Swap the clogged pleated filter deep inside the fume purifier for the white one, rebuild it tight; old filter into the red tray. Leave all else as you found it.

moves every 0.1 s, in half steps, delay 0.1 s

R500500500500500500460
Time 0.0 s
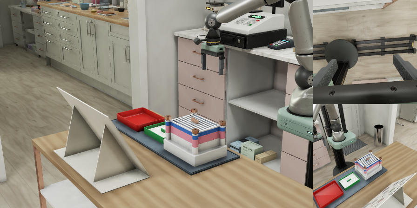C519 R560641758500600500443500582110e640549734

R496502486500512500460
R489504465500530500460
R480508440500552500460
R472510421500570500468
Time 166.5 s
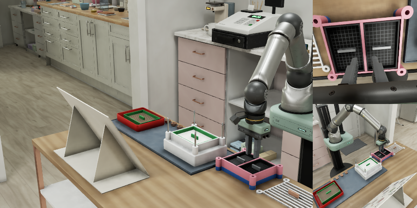C519 R582681614500600500443499582026e624576680

R500532500
R500526500
R500514500
hold
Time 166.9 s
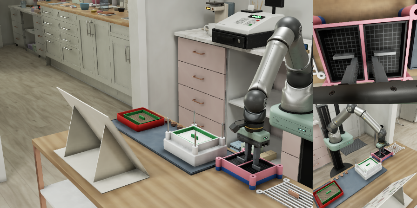C519 R582687614500600500443499582026e622580678

hold
R500502500500500500474
hold
R500500500
R500494500
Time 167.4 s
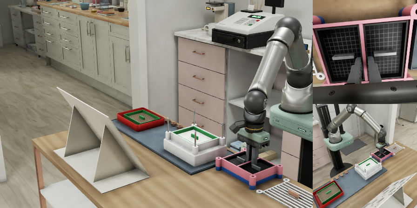C519 R582688614499600500443499582011e622580678

R500472500
R497444501
R494416504
R489400509
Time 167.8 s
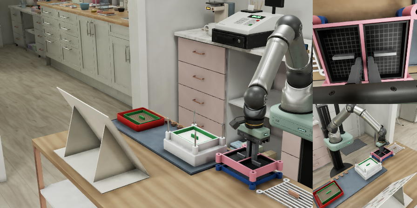C519 R581682614500600500443499582010e623577680

R480392516
R473396525
R461406535
R449416546
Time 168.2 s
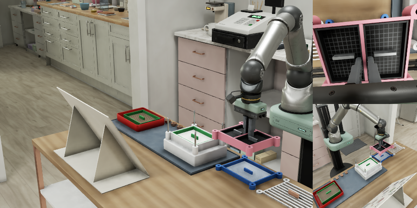C519 R577659618500600500443499582010e625570688

R437430555
R430448563
R422468569
R419486572
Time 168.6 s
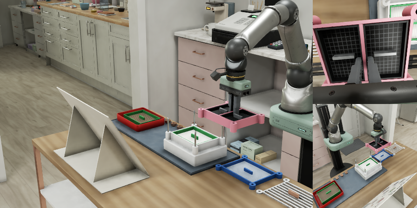C519 R564644629500600500443500582010e622566696

R419504572
R421518571
R425534566
R434544558
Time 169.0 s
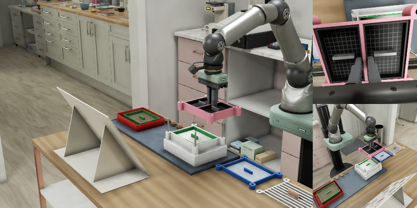C519 R546644645500600500443500582010e615566701

R457544538
R481538519
R494530504
R499524502
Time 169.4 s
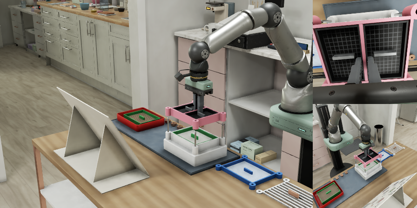C519 R536654654500600500443499582010e609569702

R500512500
hold
hold
hold
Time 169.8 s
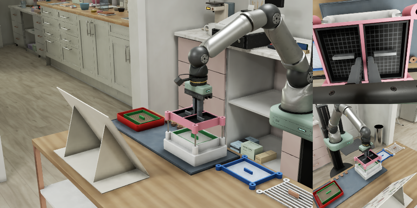C519 R536657654500600501443499582010e608570702

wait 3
R500520500
R500542500
R500552500e494512485
R502548501
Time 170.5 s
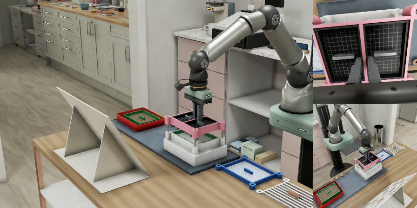C519 R536663654500600500443499582010e607571701

R502538501
R500526500
R500512500
hold
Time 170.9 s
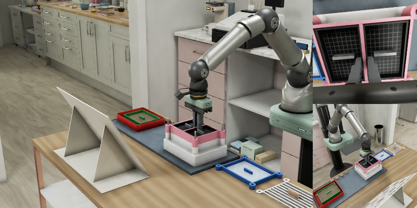C519 R536671654500600500443499582010e605574698

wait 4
R500502500500500500516
hold
hold
hold
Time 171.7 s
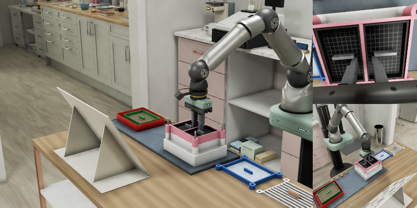C519 R536671654500600500443500582026e605574698

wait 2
R500478500500496500500
R503454499500488500500
R513438487500470500500
R525436475500454500500
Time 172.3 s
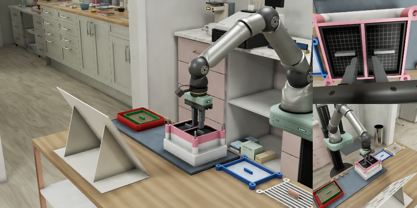C519 R537666654499600500439500580026e606572700

R544452456500444500500
R558470441500440500500
R567494434500438500500
R569508433500436500500
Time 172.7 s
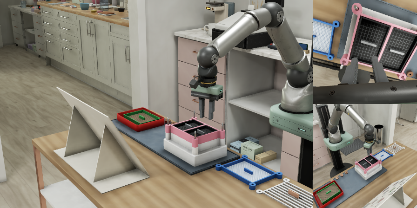C519 R546656645499600500413499550026e611568701

R569520433500436500500
R569532433500436500500
R565540438500436500500
R560548440500436500500
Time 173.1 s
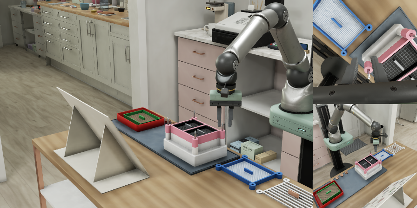C519 R561659630499600500400499502026e614569697

R554558446500438500500
R547562455498442499500
R531556470498454499500
R515544486500468500500
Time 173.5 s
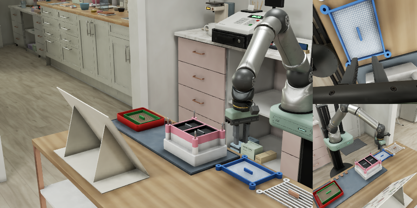C519 R573672618499600499410499456026e613574690

R506524496500482500500
hold
hold
hold
